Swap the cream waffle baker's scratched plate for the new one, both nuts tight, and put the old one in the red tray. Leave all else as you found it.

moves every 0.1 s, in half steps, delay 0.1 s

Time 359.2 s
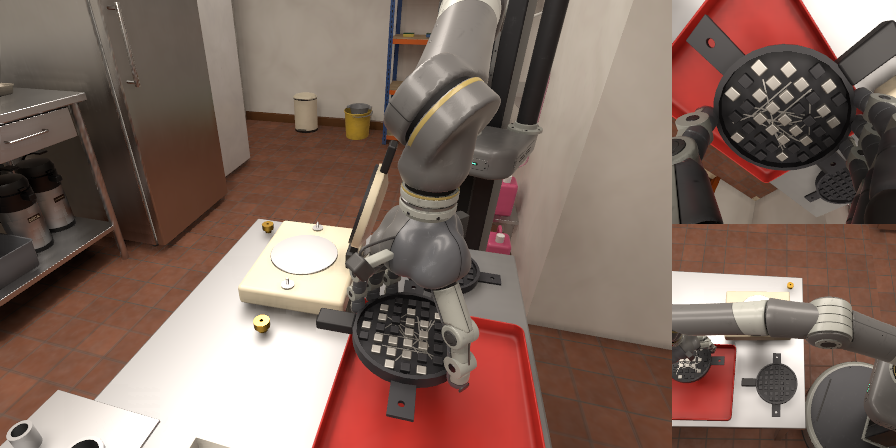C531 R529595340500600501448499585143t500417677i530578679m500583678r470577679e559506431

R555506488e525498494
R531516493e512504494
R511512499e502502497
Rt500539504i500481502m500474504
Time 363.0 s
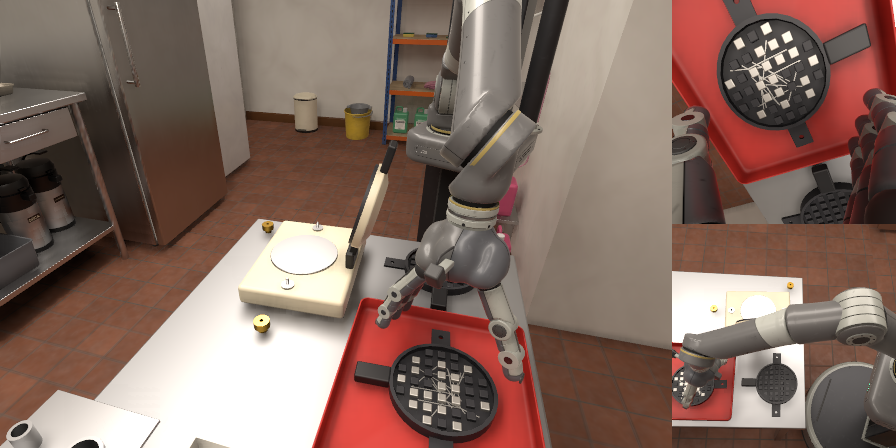C531 R541605352495599484421506561152t500407676i530591678m500590678r470590679e564486446

R520484582480464515500
R524484590482460516500
R521484596489456517500
R521488600499456514500e503454584
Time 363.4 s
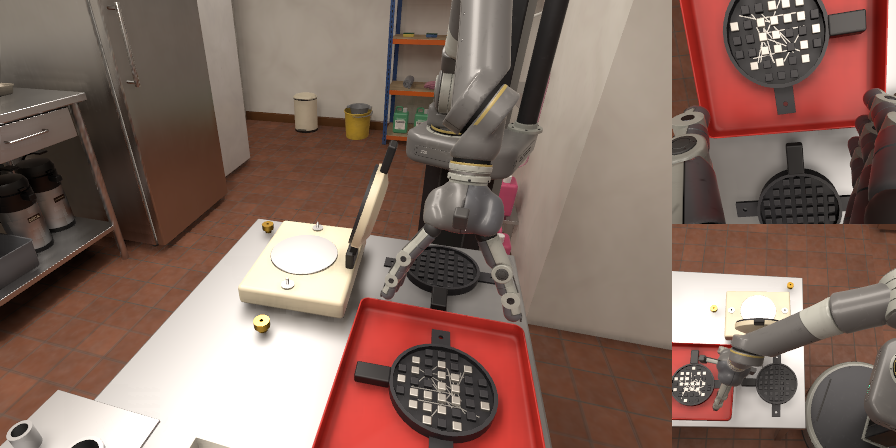C531 R545601371491594468405501532152t500407676i530591678m500590678r470590679e567471466

R522492601511456511500e498468570
R522496599524454509500
R524498595532452505500
R524500593534452502500
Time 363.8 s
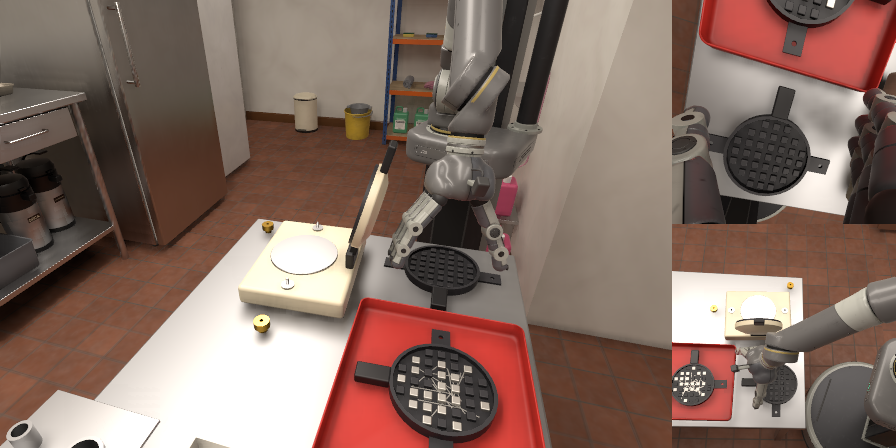C531 R551600396494598480401492491152t500407676i530591678m500590678r470590679e567465480

R522500586532454498500
R515508568531452496500
R511520541524452496500
R505522519515462497500
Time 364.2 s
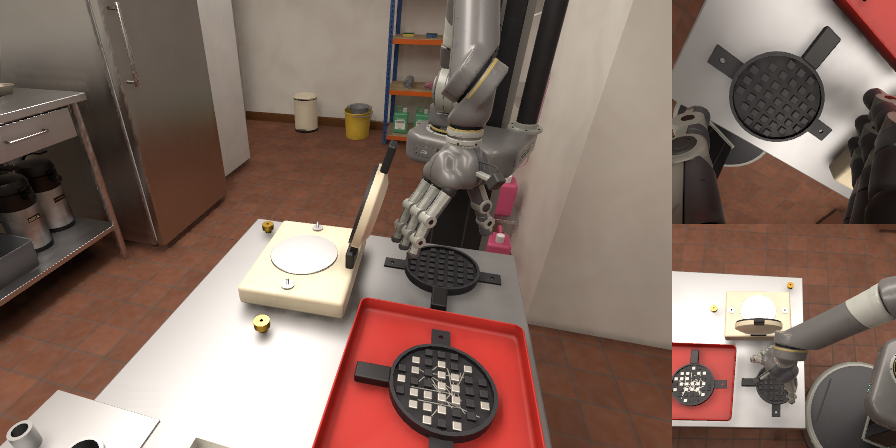C531 R554602409499600496409497458152t500407676i530591678m500590678r470590679e566464482

R502510507507482498500
R502502501503496500500
hold
R498500499
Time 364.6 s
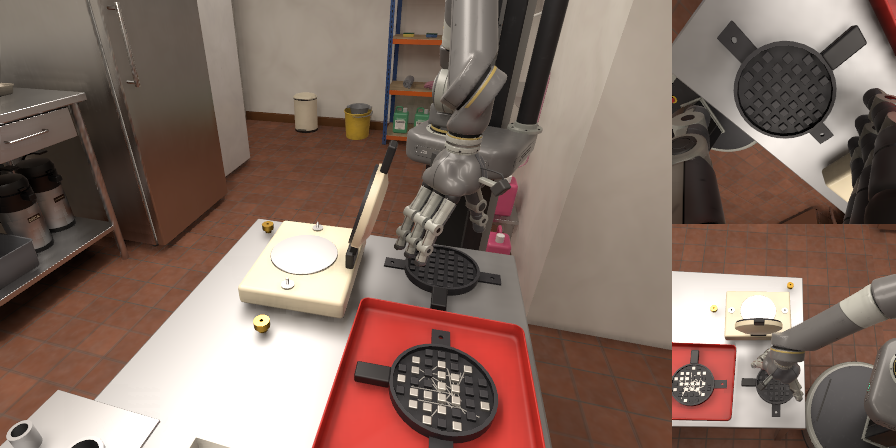C531 R554604410499600499413499450152t500407676i530591678m500590678r470590679e565465480

hold
hold
R498500499
hold
hold
